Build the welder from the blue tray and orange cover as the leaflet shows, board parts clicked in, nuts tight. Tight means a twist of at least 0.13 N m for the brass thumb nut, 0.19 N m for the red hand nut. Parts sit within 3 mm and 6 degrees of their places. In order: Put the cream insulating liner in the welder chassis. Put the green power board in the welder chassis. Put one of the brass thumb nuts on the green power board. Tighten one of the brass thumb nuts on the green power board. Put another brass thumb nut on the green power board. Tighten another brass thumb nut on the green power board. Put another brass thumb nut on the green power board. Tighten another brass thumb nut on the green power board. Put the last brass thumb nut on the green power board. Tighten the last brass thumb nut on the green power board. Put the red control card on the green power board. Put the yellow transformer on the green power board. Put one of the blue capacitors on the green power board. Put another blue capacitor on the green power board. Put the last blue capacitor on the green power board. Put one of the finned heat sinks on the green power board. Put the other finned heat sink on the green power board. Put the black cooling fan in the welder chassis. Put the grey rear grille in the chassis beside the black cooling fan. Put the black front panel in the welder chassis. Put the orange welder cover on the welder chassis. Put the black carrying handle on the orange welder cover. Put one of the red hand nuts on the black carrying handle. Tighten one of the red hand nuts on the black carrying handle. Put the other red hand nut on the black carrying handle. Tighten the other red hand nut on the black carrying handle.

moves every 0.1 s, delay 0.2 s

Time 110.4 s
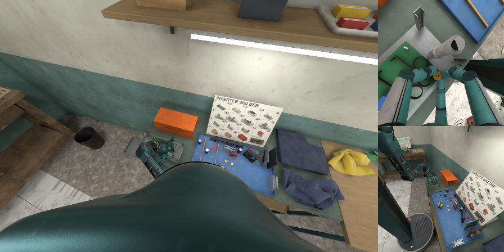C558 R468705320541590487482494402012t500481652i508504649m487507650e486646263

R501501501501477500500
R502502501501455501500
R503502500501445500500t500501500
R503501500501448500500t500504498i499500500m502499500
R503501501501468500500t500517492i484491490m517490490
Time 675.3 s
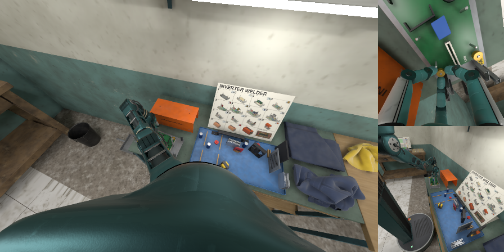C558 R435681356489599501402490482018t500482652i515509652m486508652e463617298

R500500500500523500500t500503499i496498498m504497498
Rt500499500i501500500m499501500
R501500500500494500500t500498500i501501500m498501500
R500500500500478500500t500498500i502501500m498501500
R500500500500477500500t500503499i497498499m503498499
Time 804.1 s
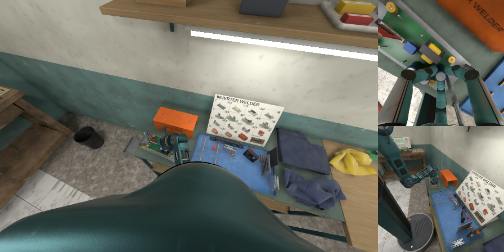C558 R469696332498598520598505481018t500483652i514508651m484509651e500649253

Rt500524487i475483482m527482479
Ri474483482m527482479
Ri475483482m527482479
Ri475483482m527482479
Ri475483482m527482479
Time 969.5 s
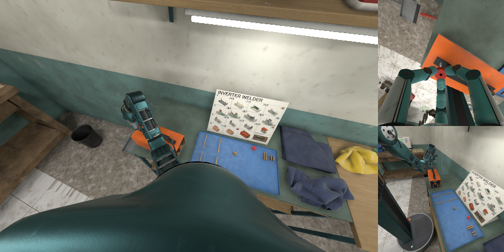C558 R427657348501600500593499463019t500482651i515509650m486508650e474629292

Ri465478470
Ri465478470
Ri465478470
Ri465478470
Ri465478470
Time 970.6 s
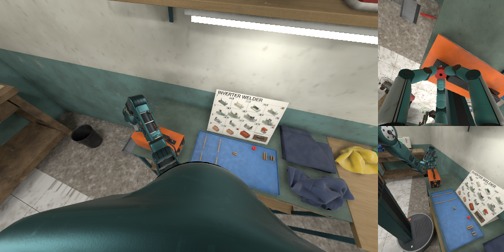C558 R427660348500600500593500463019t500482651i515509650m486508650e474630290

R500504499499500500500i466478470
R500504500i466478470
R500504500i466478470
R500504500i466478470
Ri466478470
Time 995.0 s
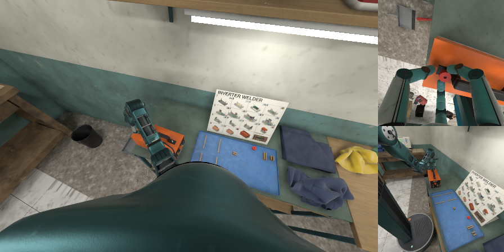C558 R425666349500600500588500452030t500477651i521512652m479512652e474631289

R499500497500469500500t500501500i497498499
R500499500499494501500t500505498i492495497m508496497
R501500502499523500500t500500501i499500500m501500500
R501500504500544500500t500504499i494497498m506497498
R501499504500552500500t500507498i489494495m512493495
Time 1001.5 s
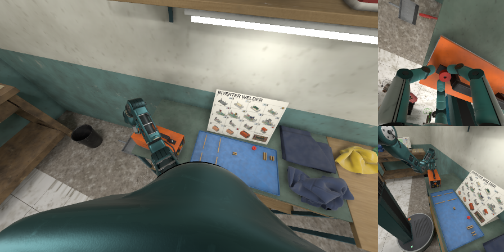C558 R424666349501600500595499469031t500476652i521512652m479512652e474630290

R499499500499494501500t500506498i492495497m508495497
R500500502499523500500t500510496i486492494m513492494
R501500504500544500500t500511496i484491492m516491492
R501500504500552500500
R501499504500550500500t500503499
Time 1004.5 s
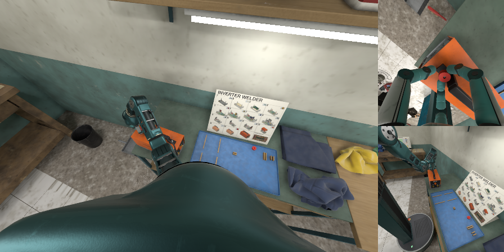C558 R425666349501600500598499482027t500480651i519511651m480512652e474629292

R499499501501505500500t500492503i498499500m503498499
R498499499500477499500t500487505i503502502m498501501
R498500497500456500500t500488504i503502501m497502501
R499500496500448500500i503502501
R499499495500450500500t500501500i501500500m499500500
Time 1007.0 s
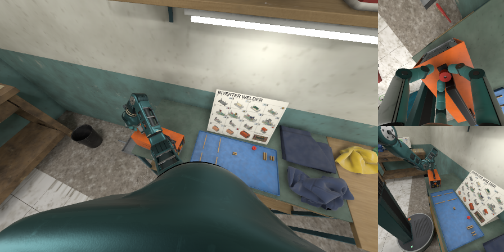C558 R424666348500600500599500517033t500475653i522513652m479512653e473626295

R501500505500552500500t500504499i495497498m506496497
R501499505501550500500t500504499i493496497m509495496
R500500503501530500500t500502499i496498498m507496497
R499500501501505500500t500496501i501500500m502499499
R499500499500478500500t500493502i503502501m498501500
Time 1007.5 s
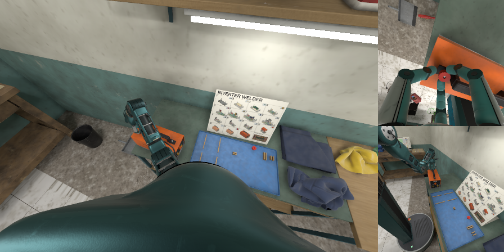C558 R425666349500600499589499454026t500480651i519511652m480511653e473631289

R498500497500456499500t500493502
R499500495500447500500i502501501m498501500
R500499495500449501500t500502500i498499500m502499500
R500499497500469501500t500503499i497498499m504498499
R499500499499494500500t500507497i491495496m509495496
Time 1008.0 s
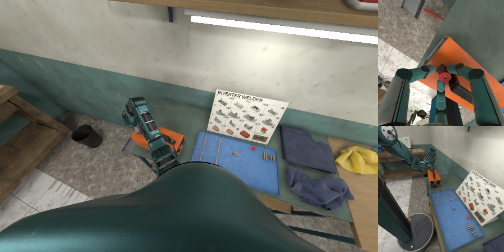C558 R424666348501600500599499489033t500475652i521512652m479512652e474629292

R500500502499522500500t500501500i498499500m502499500
R500500504500543500500t500504499i493496497m507496497
R501500504500552500500t500507497i488493494m513492494
R502500504500550500500t500510495i485491492m516491491
R501499503501530500500t500504498i490494495m512493494
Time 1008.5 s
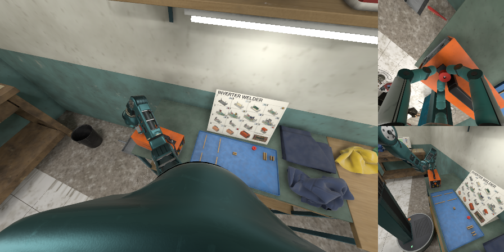C558 R424666348500600500600500492027t500480651i519511652m480512652e474629292

R499499501501505500500t500494503i498499499m504498498
R498499498500478500500t500487505i503502501m498501500
R498500497500456500500i504502501m497502501
R499500496500447500500
R499500495500450500500t500502501m499501501
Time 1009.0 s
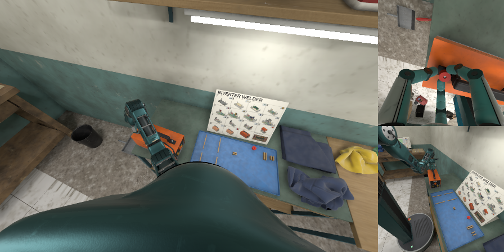C558 R425666350500600500583499445024t500484650i519511652m481511652e473631289

R500500496500469501500t500503499i496498498m504498498
R500500499499494501500t500501500i498499500m503499500
R501499502499522500500t500502499i497498499m504498498
R501499504500544500500t500507497i491495496m509495496
R501500505500553500500t500512495i486492493m515491492
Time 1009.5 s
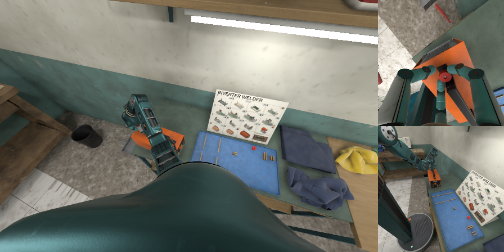C558 R424666347500600500599500514029t500478652i521512652m480512652e473627295

R501500505500550500500t500511496i486492493m516491492
R500499503501530500500t500503499i490495496m511493495
R499499501501505500500t500492503i498499500m504498499
R498499499501477500500t500487504i503502501m498501500
R498500497500456500500t500488504i504502501m497501501
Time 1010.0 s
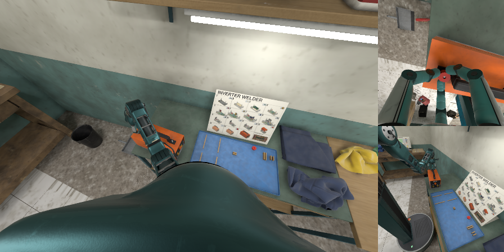C558 R425666350500600499580499440019t500489648i518510651m481511652e473632288

R498500496500447500500i503502501
R499500495500449500500t500501501i501501501m501499501
R500500497500469501500t500503499i497498499m503498499
R500500499499495501500t500507497i490494496m509495496
R501499502499522500500t500501499i498499499m502499499
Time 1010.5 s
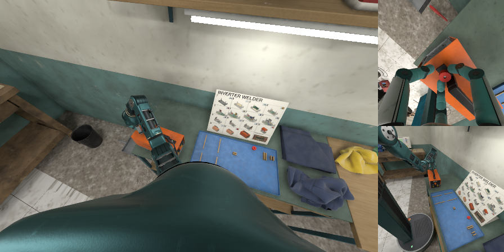C558 R424666348501600500600499508033t500476653i522513653m478512653e473627294

R501499504500543499500t500504499i494496497m507496497
R501499505500553500500t500507497i489493494m513493494
R501499504501550501500t500510496i486492493m516491492
R500499503501530500500t500504499i491495496m512493495
R498499501501505500500t500493503i498499500m504498499
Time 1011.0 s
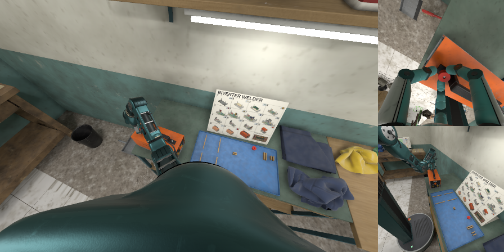C558 R425666349501600499596499472025t500481651i519511651m480511652e474630290

R498499499501478500500t500488504i503502501m498501500
R498499497500456500500t500489503i504502501m497502500
R498500496500447500500
R499500496500450500500t500501501i501500500m499500500
R499500497500469500500t500503500i496498499m504498499
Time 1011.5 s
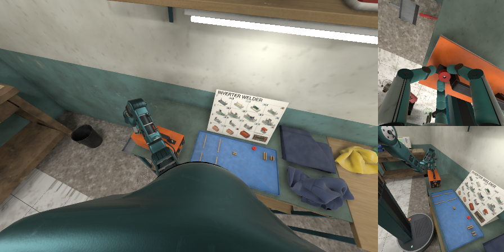C558 R425666349500600500591500459028t500479651i520512652m480512652e474630290

R500499499500494501500t500501500i498499500m501499500
R501500502499522500500t500502499i497498499m503499499
R501500504499544500500t500507497i492495496m508495496
R501500504500553500500t500512495i486492493m514492493
R501499504501549500500t500511496i486492493m515491493
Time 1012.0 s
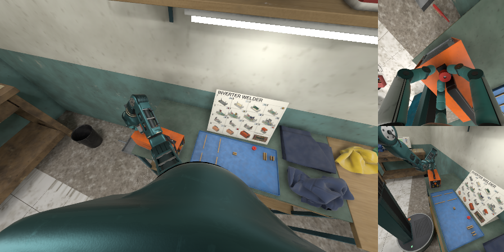C558 R424666348501600500600499501029t500478652i520512652m480512652e474628294

R500499503501530501500t500503499i490494496m511494496
R499499501501506500500t500492503i498499499m503498499
R498499499501478500500t500487504i503502501m498501501
R497500497500456500500t500488504i504502501m497501501
R498500496500448500500i503502501
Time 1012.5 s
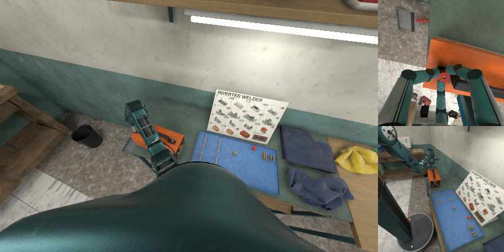C558 R425666350500600499580500440020t500488648i518510651m481511652e473632288

R499500495500450500500
R500499496500468501500i501500500
R500499499
hold
hold
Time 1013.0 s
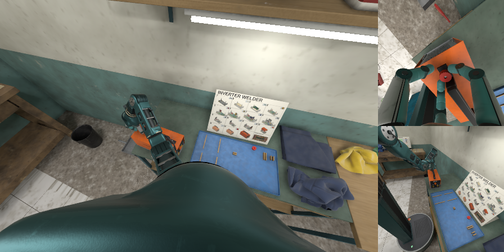C558 R424666347500600500599500516034t500475653i522513653m478513653e473626295

Rt500504500i498499500m503498500
R500500501500505499500t500503499i498499499m503498499
R501500502500524499500t500507497i492495497m508495496
R501500504500544500500t500501500i497499500m501500500
R501500505500552500500t500504499i496497499m506497498
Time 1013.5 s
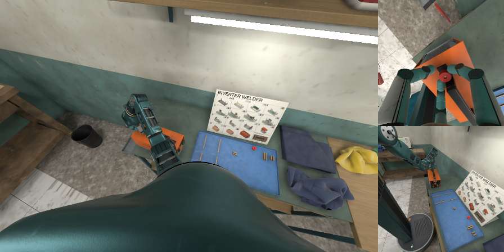C558 R424666348501600500600499509030t500478652i521512652m480512653e473626295

R501500504500549500500t500505498i494496497m509495496
R501500502501530501500t500503499i496498498m507496497
R499500501501505500500t500496501i500500499m502499499
R498500499501478499500t500492502i503502501m498501500
R498500497500457500500t500493502
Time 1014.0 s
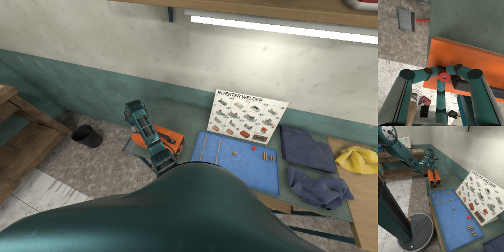C558 R425666350500600499580500440024t500484650i519511651m480511652e473632288

R499500495500447500500t500496501i502501501m498501500
R500499495500449500500t500502500i499499500m502499500
R500500497499470501500t500502499i497498499m503499499
R500500499499495501500t500506498i492495497m508495497
R501500502500522500500t500500501i499500500m501500500
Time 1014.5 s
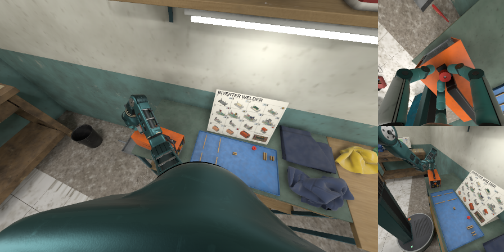C558 R424666348501600501600499508032t500476652i521512652m479512652e473627294

R501500504500543499500t500504499i494497498m506496498
R501500504500552500500t500507497i489493494m512493494
R501500504500550501500t500510495i486492492m515491492
R500499503500530501500t500504498i491495495m511494495
R498499501501505500500t500494502i498499499m503498498
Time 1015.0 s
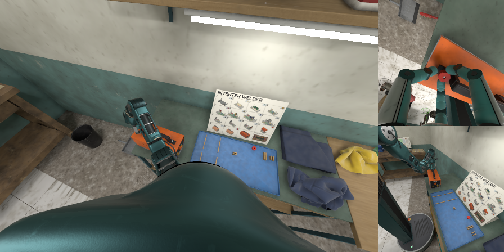C558 R425666349501600500593499462024t500482651i518511652m481511652e474630290

R498499499501478499500t500488504i503502501m498501500
R497499497501456500500t500489504i504502502m497502501
R498500496500447500500
R500500495500449500500t500501501
R500499497500469501500t500503499i496498499m503498499
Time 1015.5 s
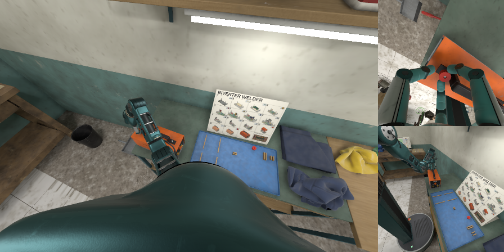C558 R424666348501600500598499479032t500476652i521512652m479512652e474630290

R500499499499494501500t500507497i490494496m509495496
R500500502499522500500t500501500i499499500m501499500
R501500504499544500500t500504499i494497497m505497498
R501500504500553500500t500507497i489494494m511494495
R501500504501550500500t500510496i486492493m514492493
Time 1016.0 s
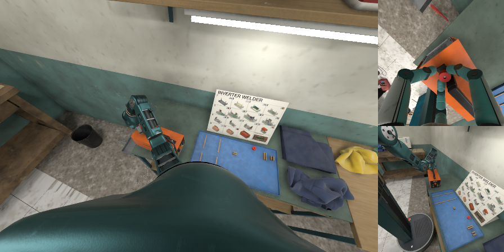C558 R424666348500600500600500492027t500480651i519511652m480512652e474628293

R500499503501530500500t500504499i491495496m510494496
R499499501501505500500t500493502i498499499m503498499
R498499499501478500500t500487504i503502501m498501501
R497500496500456500500i504502501m498501501
R498500495500447500500i503502501m498501501
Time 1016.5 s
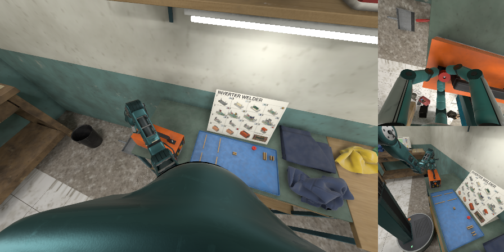C558 R425666350500600500584500445024t500483650i519511652m480511652e473632288

R500500496500450500500t500502501i501501501m502499501
R500500497500470500500t500502500i497498499m503498499
R500499499499495500500t500507498i490494496m509495496
R500499502499522500500t500501500i499499500m502499499
R501500505500544500500t500504498i494497497m507496497
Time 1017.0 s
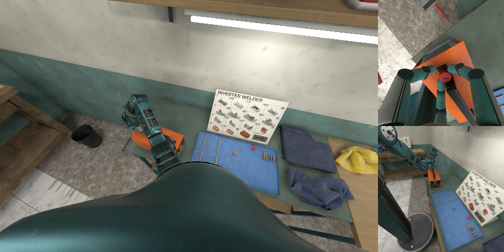C558 R424666347500600500599500515029t500478652i521512652m480511653e473627295

R501500505500552500500t500507497i489494495m513492494
R501499504501549501500t500510496i486492493m516491492
R500499503501530501500t500504499i491495496m512493495
R499499502501506500500t500494502i498499499m504498498
R498499499501478499500t500487504i503502501m498501500
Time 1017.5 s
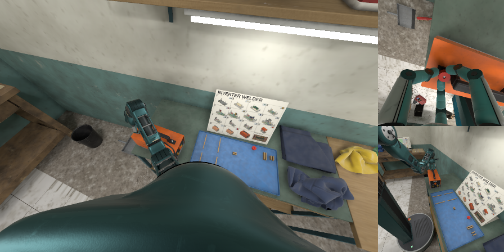C558 R425666350500600499584499446021t500486649i518510651m481511652e473631289

R498500497500456499500i503502501m497502500
R499500496500447500500i503502501
R499500495500449501500t500502500i501501500m499500500
R499500497499468501500t500504499i496497498m505497498
R500499499499494500500t500501500i498499500m502499500
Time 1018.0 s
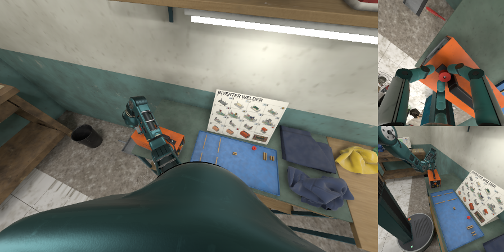C558 R425666348501600500600499498033t500476652i522513652m478513652e474629292

R501499502500522500500t500501500i497498499m503498499
R501500504500543500500t500506498i492495497m508495497
R501500504500552500500t500511495i486492493m515492493
R501499504500550501500t500510495i486492493m515491492
R500499503501530501500t500503499i491495496m511494495
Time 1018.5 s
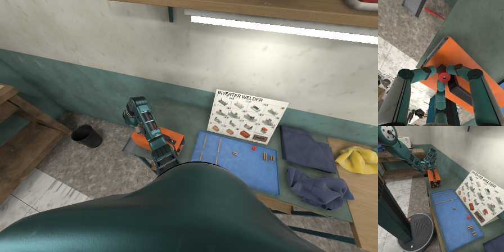C558 R425666349501600500598499482027t500480652i519511651m480512652e474629292

R498499501501505500500t500492503i498499499m503498498
R498499499501478499500t500487504i503502501m498501500
R497500497500456499500t500489504i504502501m497502501
R498500496500447500500t500494502
R499500496500449501500i502501501
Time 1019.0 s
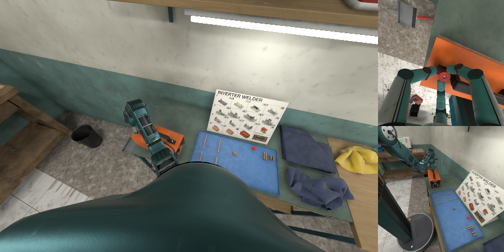C558 R425666349501600500591499459029t500479651i520512652m480512652e474631289

R500499497500468501500
Ri500500501
R501500499499499500500i499500500
R500500500
hold
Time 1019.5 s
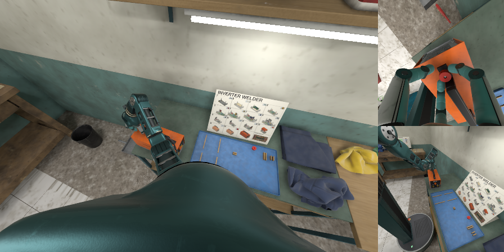C558 R424666347500600501598500517034t500475652i523513653m478513653e473626295

Rt500503500i496498500m503498500
R500500500500501500500t500502499i496498498m503498498
R500500500500505500500t500507498i491495496m509495496
R501500502500524500500t500501500i497498499m502499499
R501500504500544500500t500505499i492495497m508496498
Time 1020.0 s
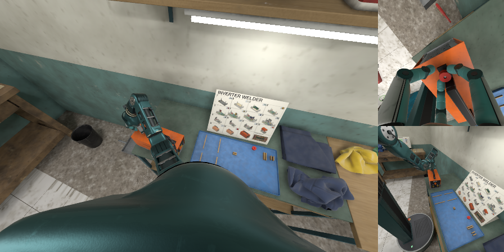C558 R424666348500600500599500516029t500477652i520511652m480512652e473626295

R501499504500552500500t500507497i487492494m514492494
R501499504501549500500t500510495i484491492m517490492
R500500503501530500500t500504498i489494494m512493494
R499499501501506500500t500494502i498499498m504498498
R498499498500478500500t500487505i504502501m498501500
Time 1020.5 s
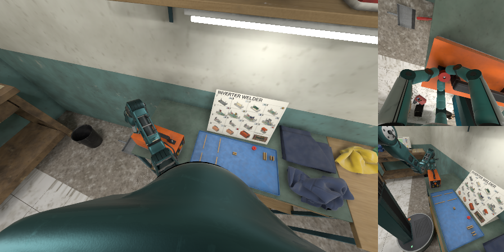C558 R425666350500600499584499446021t500486649i517510652m481511652e473631289

R498500497500456499500i504502501m497501500
R499500496500447500500i503502501
R500500495500450501500t500502500i501500500m502499500
R500500497500469501500t500504499i495497498m504498499
R500500499500494500500t500502500i497499500m501499500
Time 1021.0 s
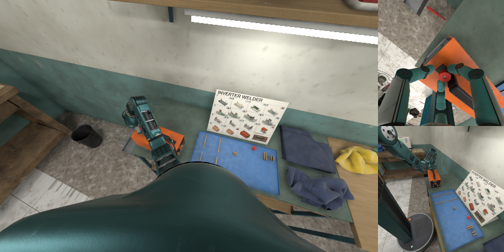C558 R424666348500600500600500499033t500476652i522513653m478512652e474629292

R500499502499523500500t500501500i497498499m502499499
R501500504499544500500t500505498i492495497m508495497
R502500504500552500500t500510495i486492493m514492493
R501499504501550500500t500511495i486492492m516491492
R500499503501530500500t500503499i490494495m511494495
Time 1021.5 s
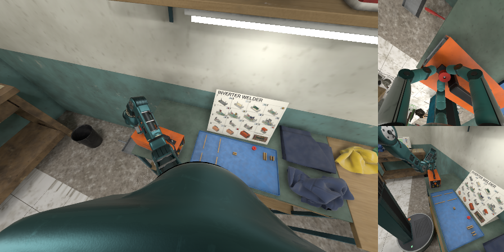C558 R425666349500600499596499472025t500481651i518511652m480511652e474629292

R499499501501505500500t500493503i498499499m504498499
R498499499500477500500t500487505i503502501m498501501
R498500497500456500500t500489504i504502501m497501501
R499500496500448500500
R499500495500450500500t500499500i501500500m501500500
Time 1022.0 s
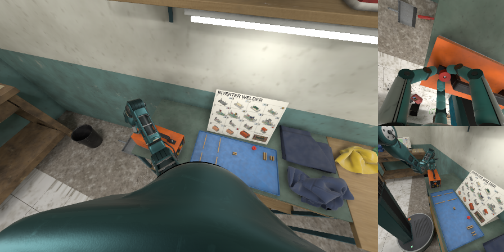C558 R425666349500600499592499460029t500479652i520512652m480512652e474631289

R499500497500469501500t500505498i495497498m506497498
R500500499500494501500t500503500i498499500m502499500
R501499502500522500500t500502499i497498499m503498498
R501499504499544499500t500505498i492495497m509495496
R502500505499552500500t500510495i486492493m515491492
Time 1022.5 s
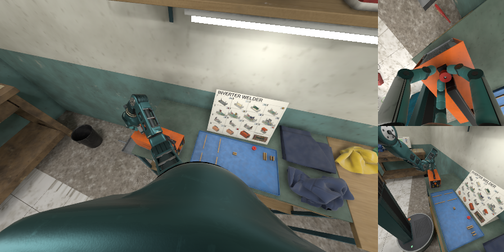C558 R424666348500600500600500509028t500479652i520512652m480512653e473627295

R501500505501550501500t500510496i486492493m516491492
R500499503501530500500t500503499i491495495m512493494
R499499501501505500500t500492503i499499499m504498498
R498499499501478500500t500487504i504502501m498501500
R497499497501457500500t500489504m497502501
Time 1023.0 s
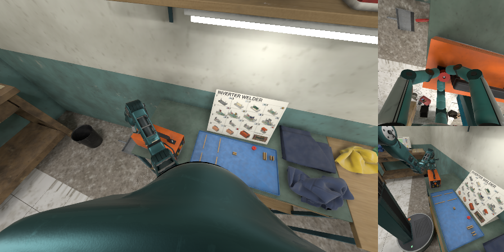C558 R425666350500600499580499440020t500487648i518510651m481511652e473632288

R498500496500447500500t500494502i503502501
R500500495500449500500t500501501i501501501
R500499497500469500500t500502499i497498499m503498499
R500500500499494500500t500507497i491495496m509495496
R500500502499522500500t500501500i499499500m501499500
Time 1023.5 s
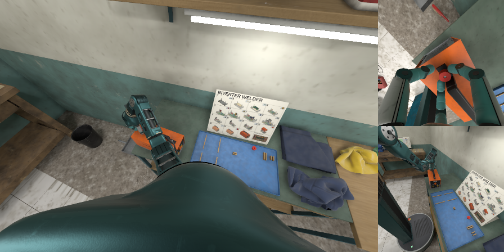C558 R424666347500600501599499513033t500476653i522513653m478513653e473627294

R501500504500544500500t500504499i495497498m505497498
R501499504500552500500t500507498i490494496m511494495
R501499504501549501500t500509496i487492493m514492493
R500499503501530501500t500504498i491495496m510494495
R498499501501506500500t500494502i499499499m503498499
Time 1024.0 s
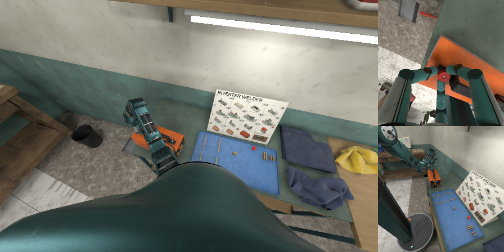C558 R425666349501600499589499454023t500484650i518510651m481511652e474630290

R497499499501478499500t500488504i504502501m498501500
R497500497500456500500m497501501
R498500496500447500500i503502501
R500500496500449500500t500502501m501499501
R500499497500469501500t500502500i497499499m503498499
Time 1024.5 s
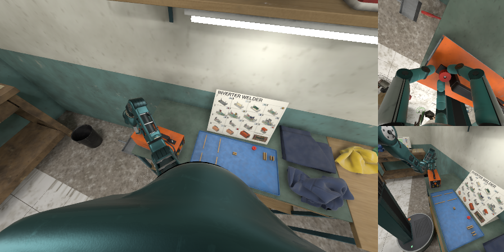C558 R424666348501600500598499479032t500476652i521512652m479512652e474630290

R500499499499494501500t500506497i491495496m509495496
R500500502499522500500t500501500i496498500m501500500
R501500504500544500500t500504499i496498499m506497498
R501499504500553500500t500507498i491495496m512493495
R501500504500550500500t500510496i488493494m515491493
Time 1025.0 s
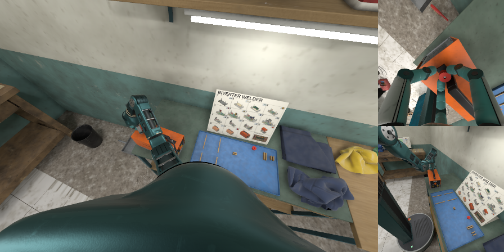C558 R424666348501600500600499492027t500480651i519511652m480512652e474628294

R500500503501530500500t500504498i492495496m510494495
R499499502501506500500t500494502i499499499m503498498
R498499499501478500500t500488504i503502501m498501500
R498500497501456500500t500489503i503502501m497502500
R498500496500447500500i502501501
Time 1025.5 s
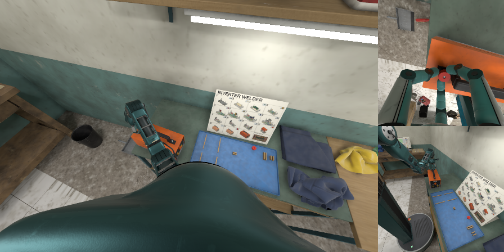C558 R425666349500600499583499445024t500484650i519511652m481511652e473632288

R499499496500449500500
R500499497500468501500
R500500498499488501500
hold
R500499500
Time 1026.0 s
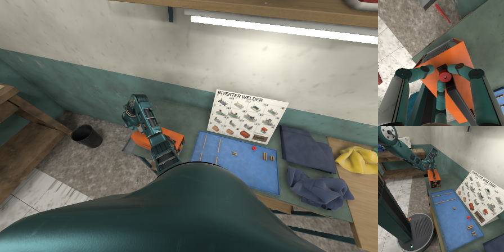C558 R424666347500600500599500517034t500475652i522513653m478513652e473627295

Rt500502500i497498500m502499500
R500500501500501500500t500501500i497499499
R500500501500506500500t500505498i492495496m507496497
R500500502500524500500t500509496i487493493m512493494
R501500504500543499500t500511495i484491492m515491492
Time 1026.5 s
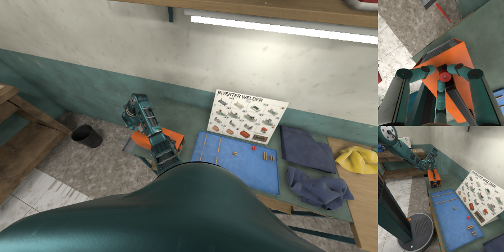C558 R424666348500600500599500516031t500476652i520512652m479512652e473626295

R501499504500552500500t500508497i486492493
R501499504501550500500
R500499503501530500500t500498501i491495496m510494495
R499499501501506500500t500492504i499499500m503498499
R498499498501478500500t500488505i504502501m498501501
